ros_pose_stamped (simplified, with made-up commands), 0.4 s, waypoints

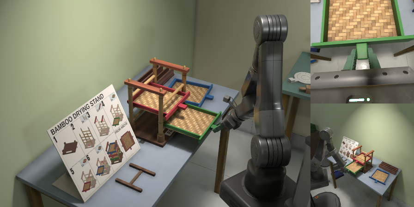R 421 -59 107, 57 31 -76, 48 -88 0, 26. Base. Camera -670 927 1253, 70 -42 -57, -52 -85 -1
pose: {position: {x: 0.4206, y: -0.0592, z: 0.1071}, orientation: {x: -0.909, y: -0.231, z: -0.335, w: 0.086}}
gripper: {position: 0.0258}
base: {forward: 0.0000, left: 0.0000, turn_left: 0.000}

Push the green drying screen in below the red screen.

pose: {position: {x: 0.5337, y: 0.0015, z: 0.1049}, orientation: {x: -0.908, y: -0.231, z: -0.338, w: 0.089}}
gripper: {position: 0.0003}
